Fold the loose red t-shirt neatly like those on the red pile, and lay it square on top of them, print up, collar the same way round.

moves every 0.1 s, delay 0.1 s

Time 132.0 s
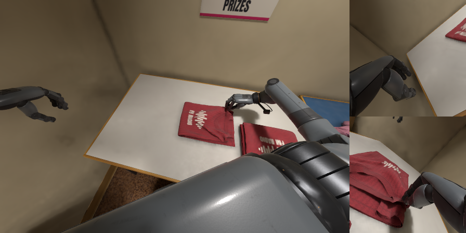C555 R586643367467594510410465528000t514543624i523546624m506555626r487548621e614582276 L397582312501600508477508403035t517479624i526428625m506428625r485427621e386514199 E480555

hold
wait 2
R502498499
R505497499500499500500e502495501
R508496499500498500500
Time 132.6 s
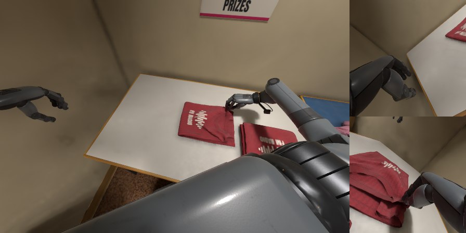C555 R587642367467594510410465527000t514543624i523546624m506555626r487548621e614581276 L397582312501600508477508403035t517479624i526428625m506428625r485427621e386514199 E480555

R510496499
R510498499500498500500
R510499499
R509501499500498500500
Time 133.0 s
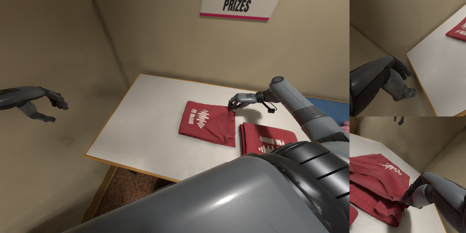C555 R591641367467594509409465524000t514543624i523546624m506555626r487548621e614580278 L397582312501600508477508403035t517479624i526428625m506428625r485427621e386514199 E480555

R509504499500498499500
R508507499500498499500
R507509499500498500500
R505509498
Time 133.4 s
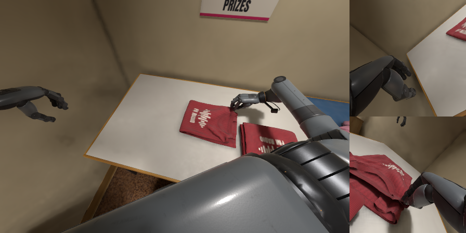C555 R595643366467594508409466522000t514543624i523546624m506555626r487548621e613581280 L397582312501600508477508403035t517479624i526428625m506428625r485427621e386514199 E480555

R504506499
hold
hold
R500500500
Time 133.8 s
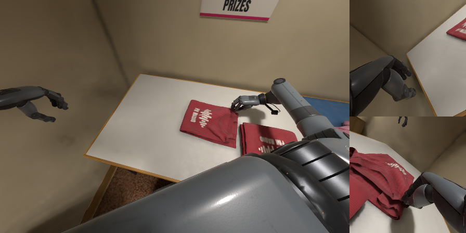C555 R596645366467594508408466521000t514543624i523546624m506555626r487548621e612582281 L397582312501600508477508403035t517479624i526428625m506428625r485427621e386514199 E480555

hold
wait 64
R500501500500499499500t507531484i499486493m500488494r500501500
R500503500t505514493i500501499m500498497r499508501
R500504501500500499500t503489500i502519502m500511499r498518501
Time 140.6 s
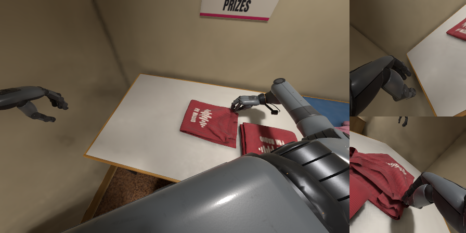C555 R596646366467594507408467520000t514543623i523547624m506555626r487549621e612582281 L397582312501600508477508403035t517479624i526428625m506428625r485427621e386514199 E480555

R500504500500500498500t502477500i502525501m500516499r498520500
R500504500t502473501i502523501m500515500r498519499
R500504500500500498500t501483500i501514499m500511500
hold
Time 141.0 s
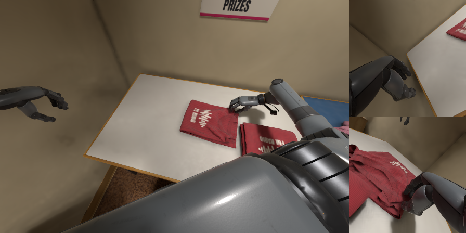C555 R596648366469595507407468520034t516521624i526572625m506572625r485571621e612582281 L397582312501600508477508403035t517479624i526428625m506428625r485427621e386514199 E480555

Rt500499500i500502500
hold
hold
R502499499
R505498499
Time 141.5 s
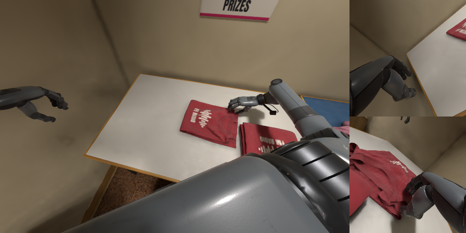C555 R596648366470595507407469521041t517518623i526575625m506575625r485575621e612582281 L397582312501600508477508403035t517479624i526428625m506428625r485427621e386514199 E480555

R507497499499500499500
R508495499499500498500
R507492499499500497500
R506489500499500496500
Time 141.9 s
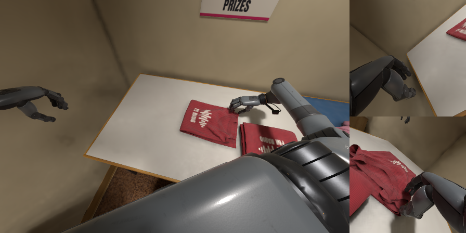C555 R599647366472596507407471521041t517518623i526575625m506575625r485575621e612581281 L397582312501600508477508403035t517479624i526428625m506428625r485427621e386514199 E480555

R504484500499500495500
R501480501499500494500e509482496
R497478502499500494500
R495478502499500496500
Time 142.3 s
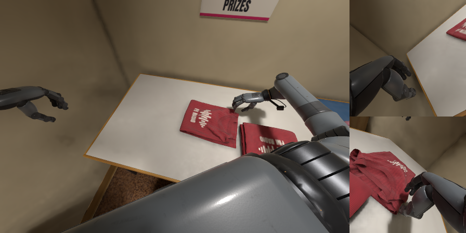C555 R601639366480598505404480521041t517518623i526575625m506575625r485575621e616573279 L397582312501600508477508403035t517479624i526428625m506428625r485427621e386514199 E480555

R497486502499500498500
R499495501
R500500500
hold
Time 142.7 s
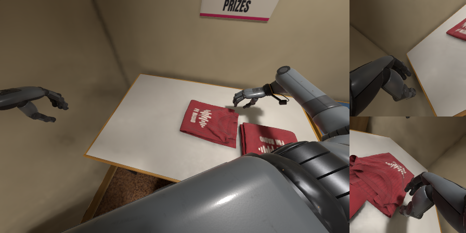C555 R600634366483599504404483521041t517518623i526575625m506575625r485575621e617571279 L397582312501600508477508403035t517479624i526428625m506428625r485427621e386514199 E480555

R499500500
R495497501
R490494503500501499500
R483490505500502498500
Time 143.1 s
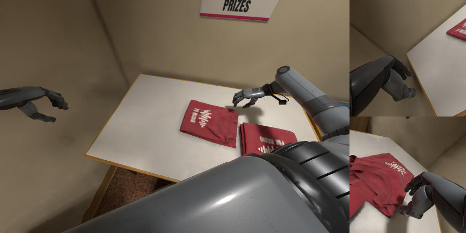C555 R598633367483598504404483522041t517518623i526575625m506575625r485575621e617571279 L397582312501600508477508403035t517479624i526428625m506428625r485427621e386514199 E480555

R476486508500503497500
R470484509499503497500
R466485510499503498500e501488506
R464489511499503498500
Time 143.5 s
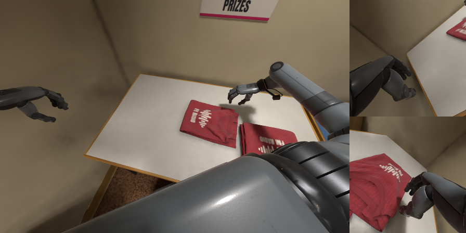C555 R587628370488599503404487526041t517518623i526575625m506575625r485575621e618567280 L397582312501600508477508403035t517479624i526428625m506428625r485427621e386514199 E480555

R463494511499503497500
R462497511500503497500
R462499511500502498500
R461501511500502498500
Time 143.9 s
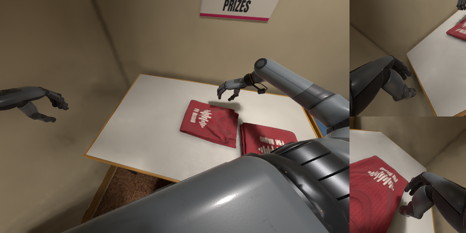C555 R573625374492600502405491530041t517518623i526575625m506575625r485575621e617565283 L397583312501600508477508403035t517479624i526428625m506428625r485427621e386514199 E480555

R461502511500502498500
R461502510500502499500
R460504510500502499500
R460506510500502498500
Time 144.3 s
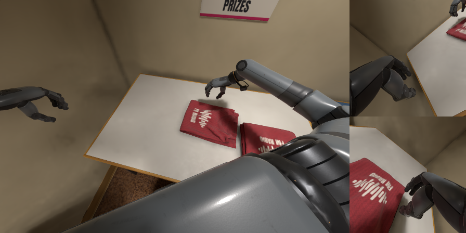C555 R556626379495600502406494533041t517518623i526575625m506575625r485575621e613568291 L397583312501600508477508403035t517479624i526428625m506428625r485427621e386514199 E480555

R462507510500501498500
R466508509500501499500
R470508507500501499500
R478507505
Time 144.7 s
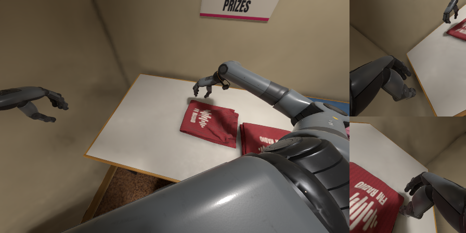C555 R539630384498600501406498535041t517518623i526575625m506575625r485575621e604575300 L397583312501600508477508403035t517479624i526428625m506428625r485427621e386514199 E480555

R486504503e493502508
R493502501500500500500
hold
hold
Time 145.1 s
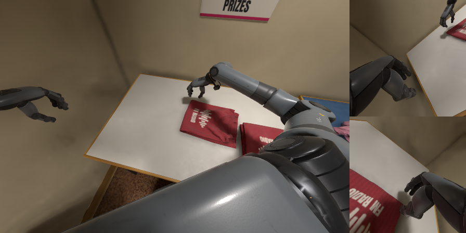C555 R533631385498600501406498535041t517518623i526575625m506575625r485575621e602575303 L397583312501600508477508403035t517479624i526428625m506428625r485427621e386514199 E480555

hold
hold
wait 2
L500501501499499499500
L500503502499498497500
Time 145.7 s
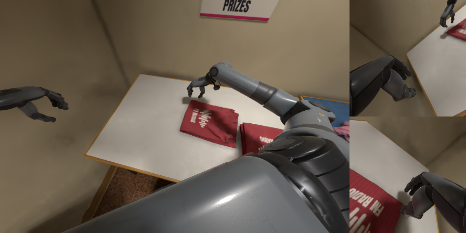C555 R533631385498600501406498535041t517518623i526575625m506575625r485575621e602575303 L397583312501600508478508403035t517479624i526428625m506428625r485427621e386514199 E480555

L500505503498497495500
L501507505497496494500
L502510506496495493500
L502512508496493492500
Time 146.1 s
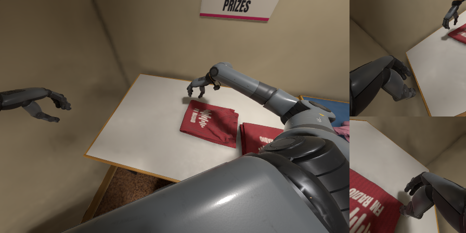C555 R533631385498600501406498535041t517518623i526575625m506575625r485575621e602575303 L398585314509600504483506402035t517479624i526428625m506428625r485427621e383519201 E480555

L504514509495493491500e487526512
L507517511493493491500e486529516
L511519513492492491500e487530521
L514523514490491490500e488533524
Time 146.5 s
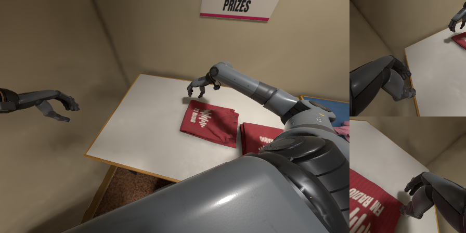C555 R533631385498600501406498535041t517518623i526575625m506575625r485575621e602575303 L401593318524597495496496400035t517479624i526428625m506428625r485427621e376534208 E480555

L518525516489491491500e490534527
L522527518488491492500e493535532
L528528519488491493500e497534537
L534529520487491494500e501533541
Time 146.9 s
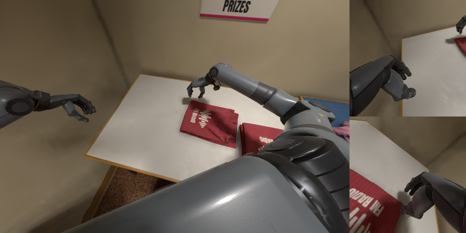C555 R533632385498600501406498535041t517518623i526575625m506575625r485575621e602575303 L412605326538591482508478403035t517479624i526428625m506428625r485427621e373549223 E480555

L539529520486491497500
L543528520486491500500
L547528518487492502500
L551526517488492504500
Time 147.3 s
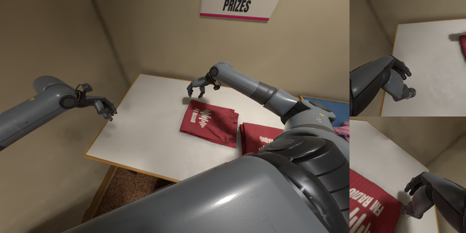C555 R533631385498600501406498535041t517518623i526575625m506575625r485575621e602575303 L427616333543585470518460410035t517479624i526428625m506428625r485427621e375559238 E480555

L554523515489491507500
L555520513491491510500
L556517511494492512500
L556513508497493514500e539513544
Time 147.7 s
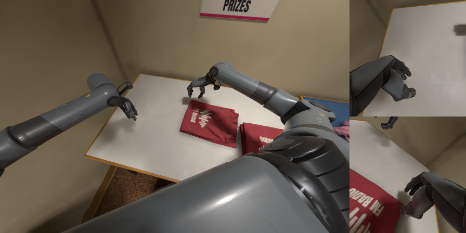C555 R533631385498600501406498535041t517518623i526575625m506575625r485575621e602575302 L451626339537585461534449421035t517479624i526428625m506428625r485427621e386568260 E480555

L554510506500493515500
L552507504503492516500
L550503502506493516500
L548500500509494515500
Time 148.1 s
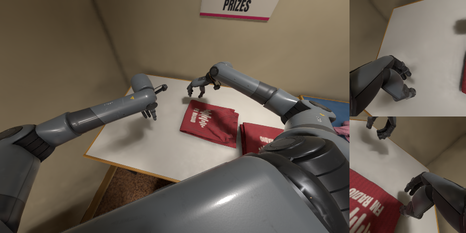C555 R533631385498600501406498535041t517518623i526575625m506575625r485575621e602575302 L476630342518593467555463425035t517479624i526428625m506428625r485427621e410572282 E480555

L545497499511494514500
L541495497512495512500
L538493496513496511500
L535492495514496509500
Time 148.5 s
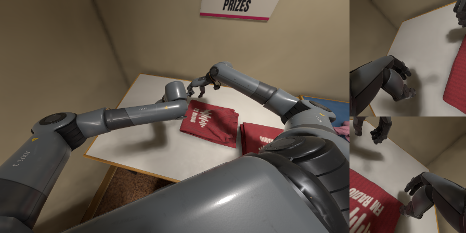C555 R533631385498600501406498535041t517518623i526575625m506575625r485575621e602575303 L491628342503598482565485425035t517479624i526428625m506428625r485427621e424572288 E480555

L531491494513497508500
L527491494512498507500e529494506
L523492495511499505500e525495504
L519493495510499503500e520497502
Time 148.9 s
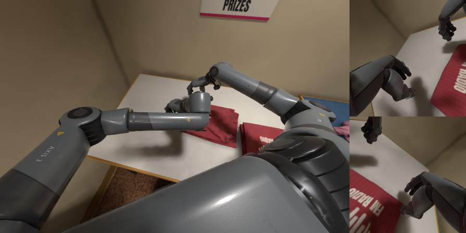C555 R533631385498600501406498535041t517518623i526575625m506575625r485575621e602575303 L504625340491600502568507427035t517479624i526428625m506428625r485427621e439570292 E480555

L514494495508499502500e515496502
L509496497505500502500e510498501
L505498498503500501500
hold
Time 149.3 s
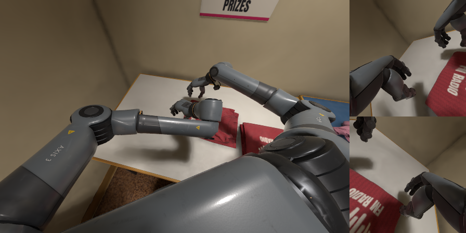C555 R533631385498600501406498535041t517518623i526575625m506575625r485575621e602575303 L510622339488598512569518430035t517479624i526428625m506428625r485427621e446569293 E480555

L500500500
hold
hold
R500502500 L501503500t500501500i500498500m500498500r500498500e500496501
R500504500 L501506500499500499500t500502500i500497500m500497500e501494502
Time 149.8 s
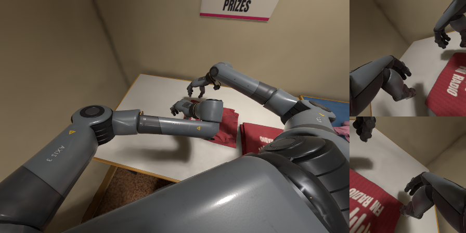C555 R533632385498600501406498535041t517518623i526575625m506575625r485575621e602575303 L510623339488598513569517430035t517479624i526427625m506427625r485427621e446569293 E480555

R499506500 L501510500498500498500r500498500e501494502
R498507500 L501513501497500498500e501493502
R498508500500499500500 L502514501497499498500e503491502
R498509499 L502515501497499497500e504490503
